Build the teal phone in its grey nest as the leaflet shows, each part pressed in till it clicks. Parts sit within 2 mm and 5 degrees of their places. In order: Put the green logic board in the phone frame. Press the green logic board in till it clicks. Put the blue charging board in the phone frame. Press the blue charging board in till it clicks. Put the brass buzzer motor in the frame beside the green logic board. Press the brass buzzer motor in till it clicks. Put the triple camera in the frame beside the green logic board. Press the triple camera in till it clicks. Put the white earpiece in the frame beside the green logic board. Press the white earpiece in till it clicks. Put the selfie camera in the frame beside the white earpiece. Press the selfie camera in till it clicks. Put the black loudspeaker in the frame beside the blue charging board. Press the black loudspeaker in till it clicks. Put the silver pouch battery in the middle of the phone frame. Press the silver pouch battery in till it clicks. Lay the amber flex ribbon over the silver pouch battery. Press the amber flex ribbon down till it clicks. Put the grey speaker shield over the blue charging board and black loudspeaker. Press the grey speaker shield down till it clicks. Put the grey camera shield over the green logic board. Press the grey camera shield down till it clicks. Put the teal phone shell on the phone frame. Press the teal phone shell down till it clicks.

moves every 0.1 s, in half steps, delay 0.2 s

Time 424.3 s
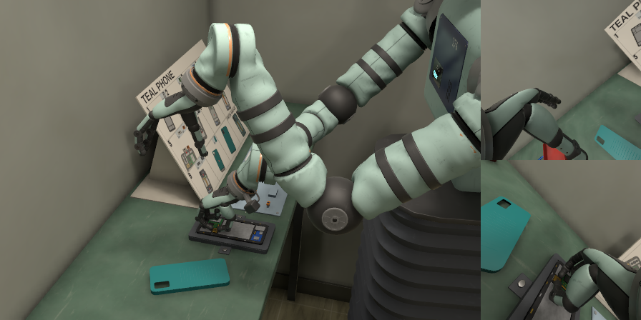C530 R491673463499600497404500529003t515528591i515549592m506538553e560622516 L476605431500600500599500488081t513510603i518411604m503410605e541617410

Ri500501500m500499506
R503492501m500500505
R503486501t500498500i500502500
R508486497499500490500i500503500m500500502
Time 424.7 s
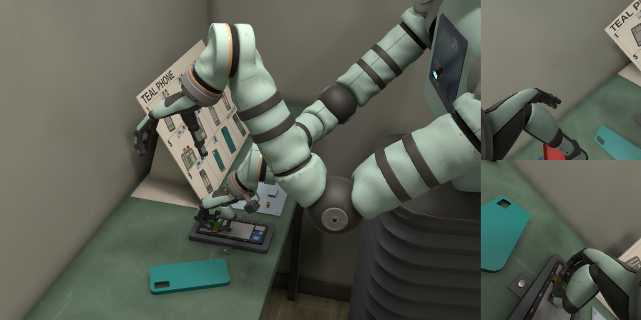C530 R491673463499600497404500529006t515526591i515552592m506537558e560622516 L476605431500600500599500488081t513510603i518411604m503410605e541617410

R515490495497500480500t500498500
R521494493496500476500
R520496495495500480500
R514496497496500489500
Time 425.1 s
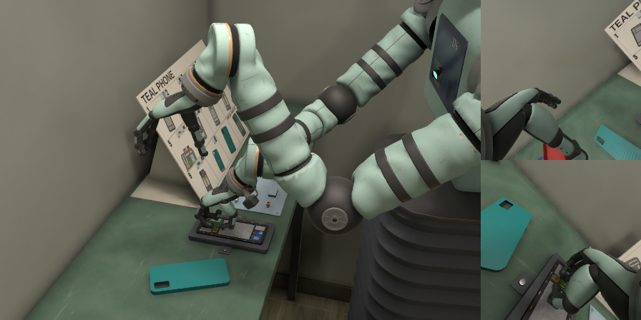C530 R493671462507600496405508529009t515524591i515555592m506536562e560622515 L476605431500600500599500488081t513510603i518411604m503410605e541617410

hold
hold
hold
hold
